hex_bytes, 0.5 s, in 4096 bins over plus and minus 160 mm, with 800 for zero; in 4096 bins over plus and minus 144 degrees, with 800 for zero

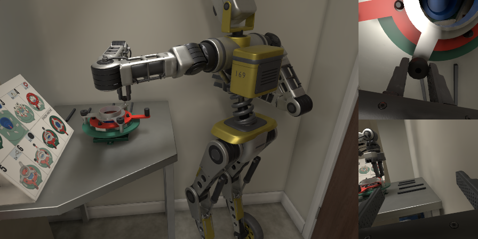R 185 376 1233, -97 -25 3, 5 -5 100, 110. L -244 382 1008, -1 100 -1, -96 0 27, 29. Base. Camera 514, 0 44 90, 100 1 0

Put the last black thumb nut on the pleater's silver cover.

8008008008008008000007E88218548007F97FCFFF800800800
